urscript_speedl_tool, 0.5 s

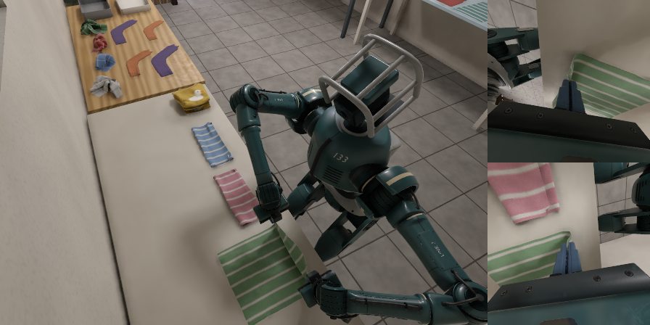R 117 929 509, 17 98 11, 88 -20 43, 2. L 221 932 295, -2 88 48, -88 21 -43, 2. Base. Camera 1879, 1 77 64, 100 -1 0

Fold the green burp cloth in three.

speedl(in_tool([0.000, -0.041, 0.016, -0.26, 0.01, -0.01]), a=5) # right
rq_move(255) # right
speedl(in_tool([0.006, 0.044, 0.013, 0.26, 0.03, -0.12]), a=5) # left
rq_move(255) # left
set_base([0.000, 0.000, 0.000])
